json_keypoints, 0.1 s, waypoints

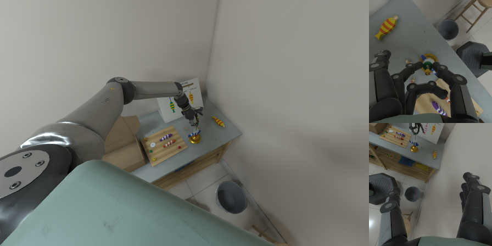R 413 -466 549, 50 58 -65, 87 -35 35, 126, tips 0 -75 145, 23 74 147, 0 74 147, -23 74 147. L 647 157 208, 7 -48 -87, -99 -12 -1, 18, tips 0 13 146, 23 -84 142, 0 -23 147, -23 22 98. Base. Head 23 52. Camera 123 28 887, 57 24 -78, 39 -92 0
{"right": {"points": [353.2, -535.3, 626.8, 349.3, -440.5, 523.2, 476.1, -492.1, 574.3], "thumb": [0.0, -75.3, 145.1], "index": [23.0, 73.6, 146.7], "middle": [0.0, 73.6, 146.7], "ring": [-23.0, 73.6, 146.7]}, "left": {"points": [638.4, 215.0, 312.7, 627.8, 155.1, 207.6, 665.5, 159.7, 208.0], "thumb": [0.0, 12.5, 146.5], "index": [23.0, -84.2, 141.6], "middle": [0.0, -23.2, 146.5], "ring": [-23.0, 21.7, 97.6]}, "base": [0.0, 0.0, 0.000], "head": [0.399, 0.901]}

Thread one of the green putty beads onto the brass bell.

{"right": {"points": [354.2, -535.5, 626.3, 350.3, -440.8, 522.6, 477.1, -492.3, 573.8]}, "left": {"points": [637.3, 239.1, 285.7, 636.7, 158.1, 196.4, 659.1, 160.9, 196.6], "thumb": [0.0, 13.0, 143.4], "index": [23.0, -84.4, 142.3], "middle": [0.0, -19.1, 146.5], "ring": [-23.0, 21.7, 97.4]}, "base": [0.5, -0.4, 0.000], "head": [0.406, 0.897]}
